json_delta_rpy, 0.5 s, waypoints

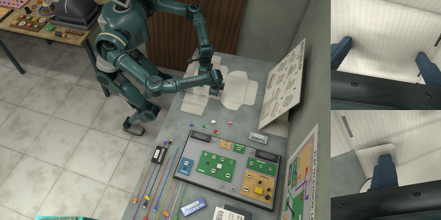R 592 -123 752, 0 36 -93, 0 93 36, 0. L 499 -28 735, 0 0 -100, 3 100 0, 110. Base. Camera 705 -1056 1876, -25 52 -81, 94 33 -7

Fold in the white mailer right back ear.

{"right": {"position": {"x": 0.7, "y": -1.6, "z": 6.9}, "rotation": {"roll": -1.6, "pitch": 0.0, "yaw": -0.1}}, "left": {"position": {"x": -1.2, "y": 1.1, "z": -10.0}, "rotation": {"roll": 0.8, "pitch": 0.3, "yaw": -0.5}}, "base": {"forward": 0.0, "left": -0.2, "turn_left": 0.0}}
